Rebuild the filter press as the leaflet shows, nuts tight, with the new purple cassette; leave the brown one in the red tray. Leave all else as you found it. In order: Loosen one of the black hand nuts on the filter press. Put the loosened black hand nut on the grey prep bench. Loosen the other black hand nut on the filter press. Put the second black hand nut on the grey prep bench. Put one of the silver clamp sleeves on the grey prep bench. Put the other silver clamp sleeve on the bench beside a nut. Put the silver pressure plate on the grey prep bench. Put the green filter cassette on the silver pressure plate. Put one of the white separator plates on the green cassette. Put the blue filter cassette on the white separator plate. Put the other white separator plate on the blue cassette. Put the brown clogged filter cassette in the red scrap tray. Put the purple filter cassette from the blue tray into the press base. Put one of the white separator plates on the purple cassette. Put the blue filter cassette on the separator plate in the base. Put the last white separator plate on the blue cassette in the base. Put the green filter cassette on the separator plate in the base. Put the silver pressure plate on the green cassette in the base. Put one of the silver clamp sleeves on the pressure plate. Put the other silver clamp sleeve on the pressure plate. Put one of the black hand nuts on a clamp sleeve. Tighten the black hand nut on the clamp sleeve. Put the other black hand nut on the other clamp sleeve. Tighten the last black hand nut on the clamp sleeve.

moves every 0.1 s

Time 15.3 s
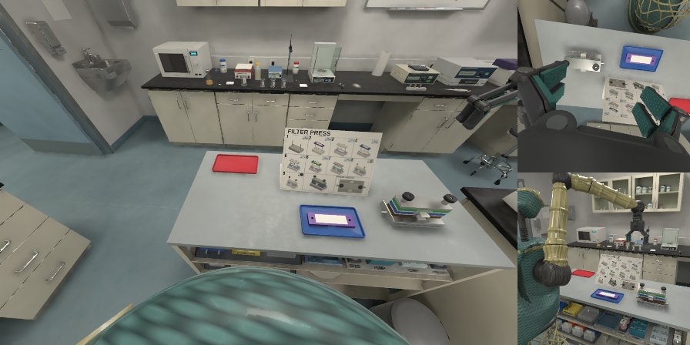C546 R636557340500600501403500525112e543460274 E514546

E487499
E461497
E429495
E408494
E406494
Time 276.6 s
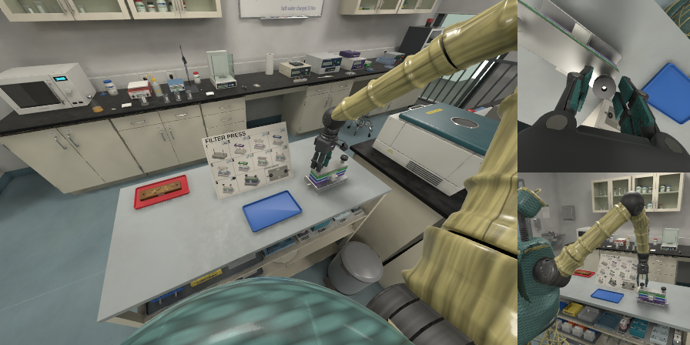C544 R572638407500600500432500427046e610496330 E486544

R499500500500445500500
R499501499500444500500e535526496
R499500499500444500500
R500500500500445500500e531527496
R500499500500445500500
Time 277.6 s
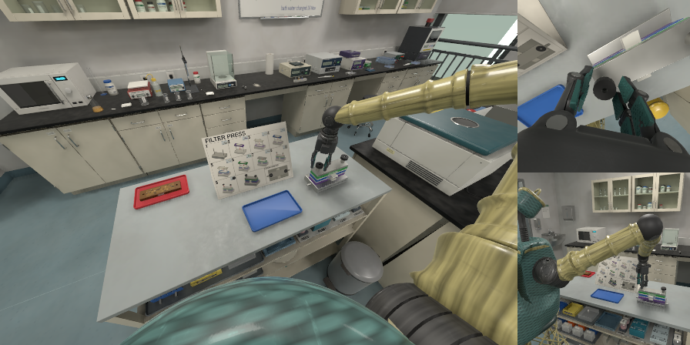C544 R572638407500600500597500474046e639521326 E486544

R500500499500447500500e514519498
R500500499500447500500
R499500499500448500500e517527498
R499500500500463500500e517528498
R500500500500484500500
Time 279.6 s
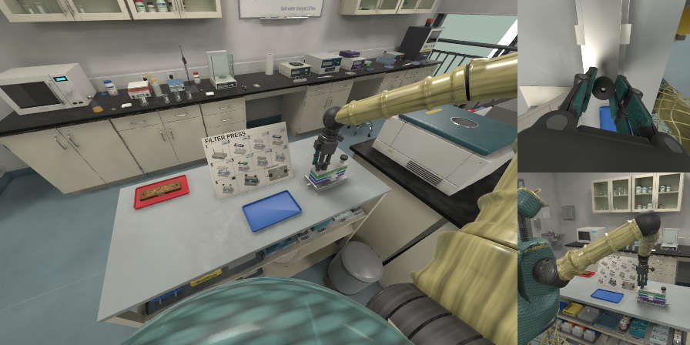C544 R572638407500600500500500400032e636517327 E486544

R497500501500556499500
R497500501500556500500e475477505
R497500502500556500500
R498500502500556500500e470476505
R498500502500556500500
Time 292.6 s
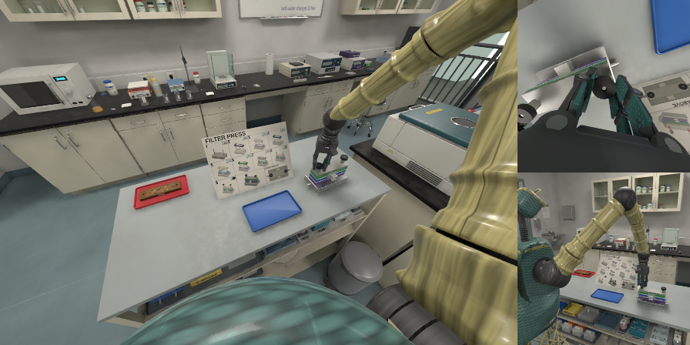C544 R572639407499600500405499533033e596490333 E486544

R498499499499556499500e453486506
R498499500499556499500
R498499500499556498500e453492507
R498499500499556498500
R498499500499556499500
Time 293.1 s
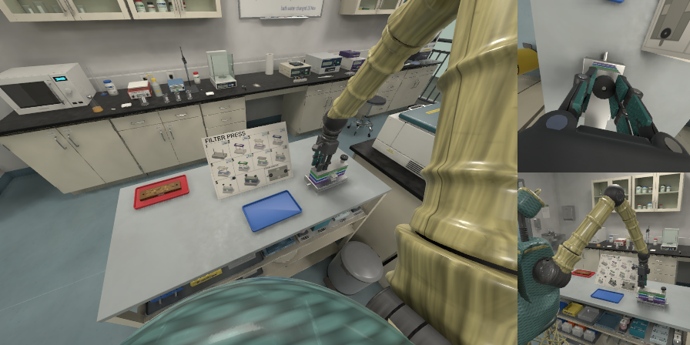C544 R573639407499600501480499598033e574484336 E486544

R497499500499556499500
R497499500499557499500
R498499501499557499500e452503507
R498499501499557499500
R498499501499557499500e455507506
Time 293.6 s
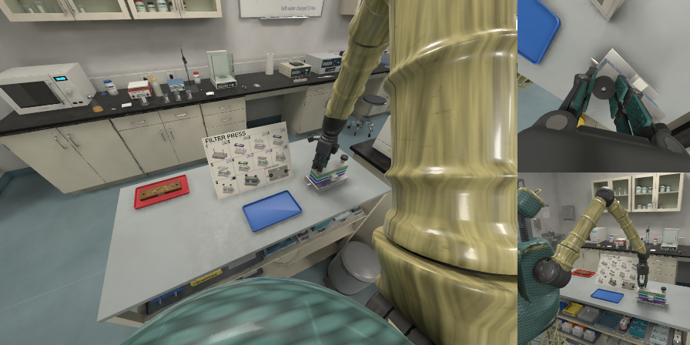C544 R573639407500600501574500567032e550484339 E486544

R498499501499557499500
R498500501499557499500
R499500500500557499500
R498500500500557500500
R499500500500554499500e460516505
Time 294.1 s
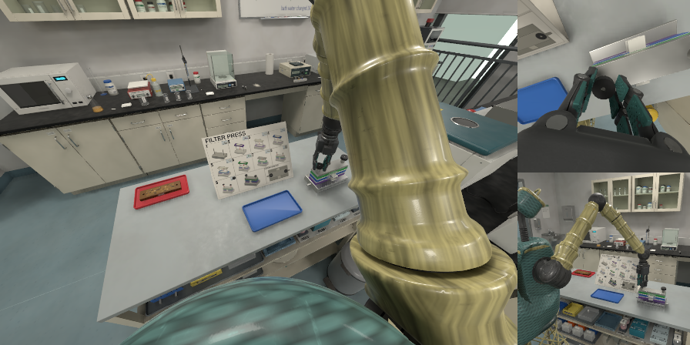C544 R573639407499600500596501471034e527491342 E486544

R498500500500534499500
R498500500500514499500
hold
hold
R499500500500481501514
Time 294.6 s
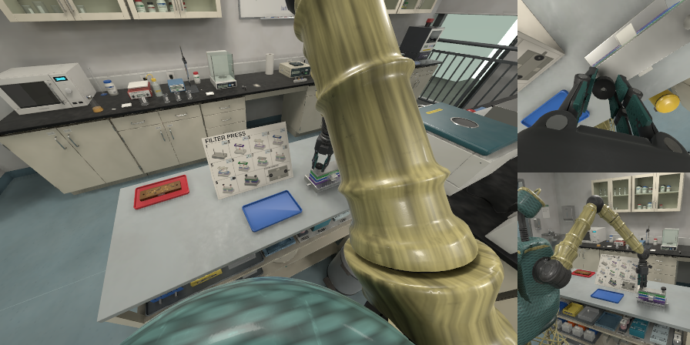C544 R573639407500600500589500454032e521494343 E486544

R499500500500461501500
R499499500500453500500
R500500499500453500500
R499500499500453501500
R500499500500453501500
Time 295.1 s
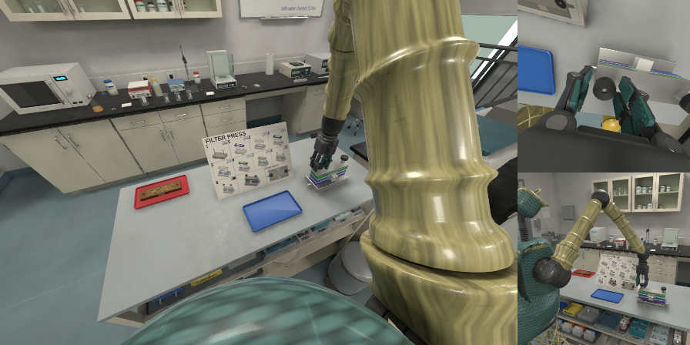C544 R572639407500600500592500538046e538487341 E486544

R501499499500453500500e539491495
R500499499500453500500
R499500500500453500500
R499500500500453501500
R500500500500453501500
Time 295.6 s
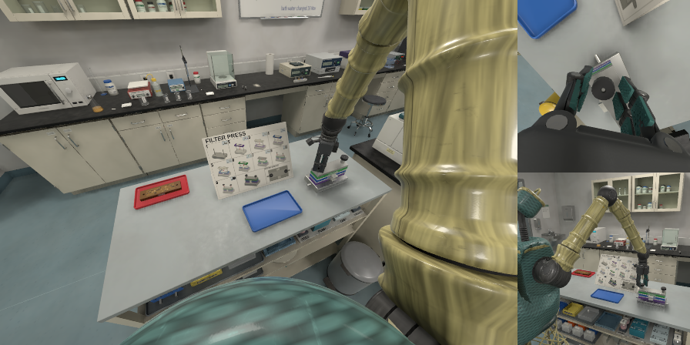C544 R572639407500600500529500596046e557484338 E486544

R500500499500457500500e535500495
R500499500500473500500
R499499500
hold
hold
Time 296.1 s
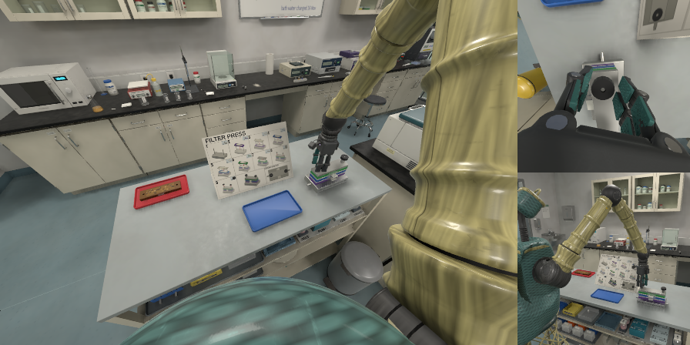C544 R572639407500600500496500600046e567484336 E486544

R500500499500523500460
R501500499500546500460
R499499500500556499460
R499499500500557499490
R499499500500557500490e458506505
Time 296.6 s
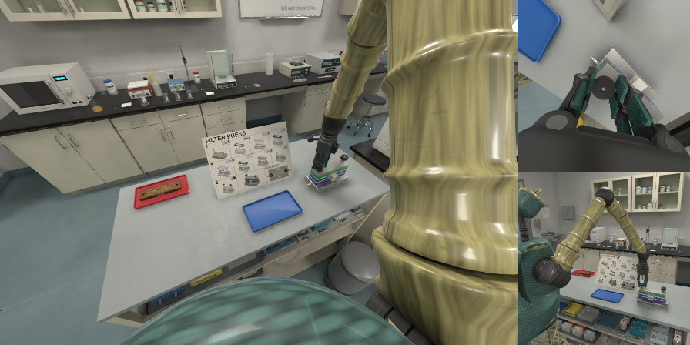C544 R573639407500600500572500569034e550485339 E486544

R499499500500557500490
R500499499500557499500
R499499500500557499500e456513505
R499499500500558499490
R499499500500554499490
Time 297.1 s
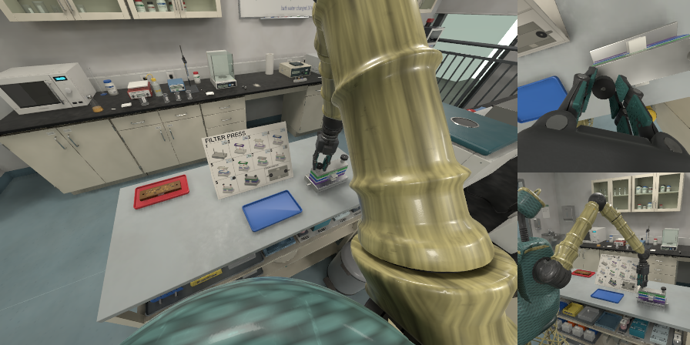C544 R572638407499600500596501473034e528490342 E486544

R499500500500534499467
R499500500500514499500
hold
hold
R499500500500500500500
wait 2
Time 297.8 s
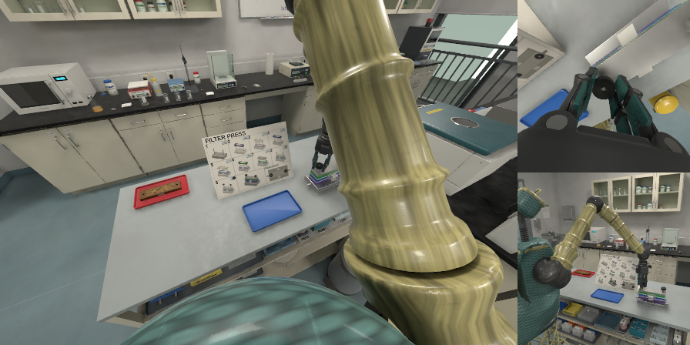C544 R573638407500600500589500454032e520494343 E486544

R499500500500500500538
hold
hold
hold
hold
hold
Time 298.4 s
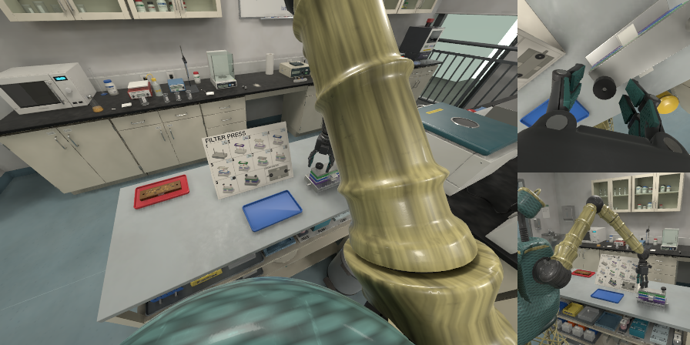C544 R572639407500600500589500454070e520494343 E486544

R500494499500499500500
R500483499500498500500
R497471493500491500500
R493461483500479500500
R490457474500471500500e508461460
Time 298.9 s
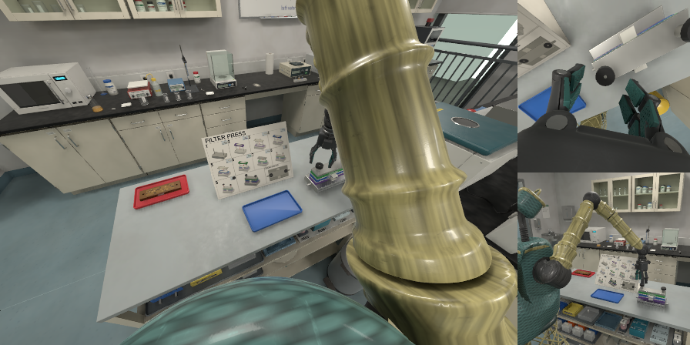C544 R571628403500600500595500468070e520486334 E486544

R489458469500469500500e511461455
R489465471499472500500
R491474477499478500500
R493484486499486500500
R497494494
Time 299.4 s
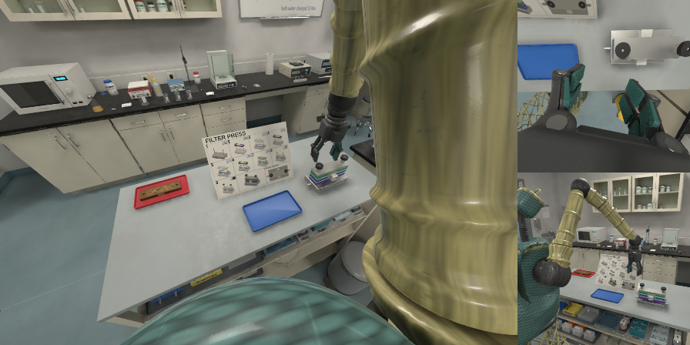C544 R566611391501600501599499512070e523471315 E486544

hold
R500501500
hold
hold
hold
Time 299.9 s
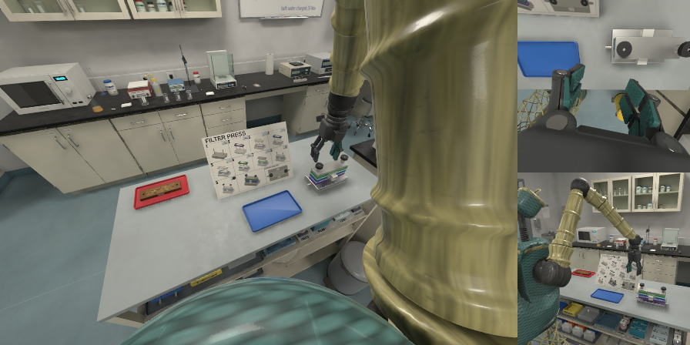C544 R566611390500600500599500512070e523471315 E486544

hold
hold
hold
hold
hold
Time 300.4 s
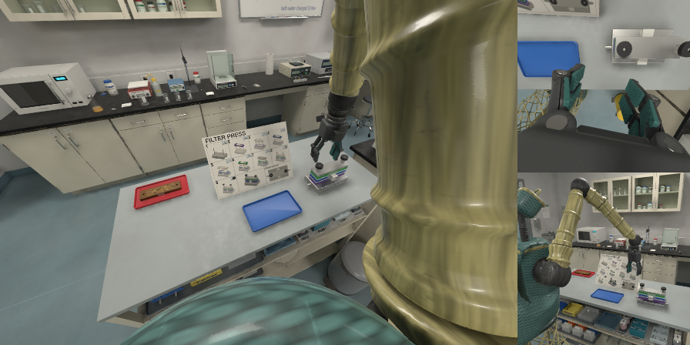C544 R566611390500600500599500512070e523471315 E486544

hold
hold
hold
hold
hold
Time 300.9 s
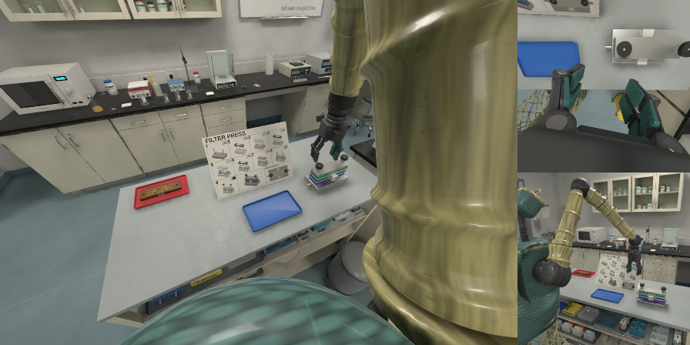C544 R566611390500600500599500512070e523471315 E486544

done
